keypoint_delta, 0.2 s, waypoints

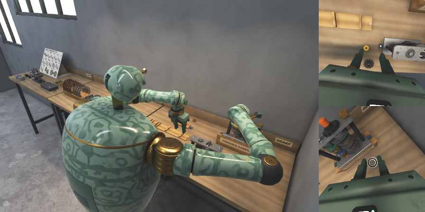R 434 638 775, 46 86 23, 44 0 -90, 31. L 106 656 897, 14 98 13, 69 0 -73, 46. Base. Camera 1648, -1 49 87, 100 2 0

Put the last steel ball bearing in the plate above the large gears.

R445492505503501490493501507 L484510522488503494476502481 B500500500
